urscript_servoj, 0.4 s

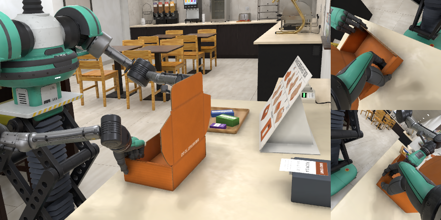R joints 28 33 -30 86 88 -88 -79, 413 -126 43, -7 19 -98, -23 95 20, 10, tips 17 38 123, 26 71 125, 8 54 126, -10 44 55, -22 41 50. L joints 46 25 -50 78 67 -88 -71, 473 106 29, 9 26 -96, 29 91 28, 5, tips 16 -31 124, 23 -53 125, 6 -50 123, -9 -41 57, -21 -41 52. Torso joints 354. Base. Camera 943 -921 495, -43 86 -28, 90 43 -5
servoj([0.4919, 0.5729, -0.5173, 1.5081, 1.5386, -1.5360, -1.3783]) # right
rq_move(229) # right
set_thumb([0.017, 0.038, 0.123]) # right
set_index([0.026, 0.071, 0.125]) # right
set_middle([0.008, 0.054, 0.126]) # right
set_ring([-0.010, 0.044, 0.055]) # right
set_little([-0.022, 0.041, 0.050]) # right
servoj([0.8109, 0.4370, -0.8726, 1.3696, 1.1664, -1.5329, -1.2334]) # left
rq_move(242) # left
set_thumb([0.016, -0.031, 0.124]) # left
set_index([0.023, -0.053, 0.125]) # left
set_middle([0.006, -0.050, 0.123]) # left
set_ring([-0.009, -0.041, 0.057]) # left
set_little([-0.021, -0.041, 0.052]) # left
set_torso([0.354])
set_base([0.000, 0.000, 0.0000])

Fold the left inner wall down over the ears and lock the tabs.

servoj([0.4896, 0.5637, -0.5275, 1.4774, 1.5301, -1.5325, -1.3902]) # right
rq_move(255) # right
set_thumb([0.018, 0.060, 0.113]) # right
set_index([0.023, 0.061, 0.123]) # right
set_middle([0.005, 0.039, 0.118]) # right
set_ring([-0.010, 0.043, 0.056]) # right
set_little([-0.022, 0.041, 0.051]) # right
servoj([0.7998, 0.4431, -0.8399, 1.3388, 1.2206, -1.5256, -1.2899]) # left
rq_move(255) # left
set_thumb([0.017, -0.066, 0.108]) # left
set_index([0.019, -0.034, 0.116]) # left
set_middle([0.005, -0.036, 0.115]) # left
set_ring([-0.010, -0.042, 0.056]) # left
set_base([0.000, 0.000, 0.0002])
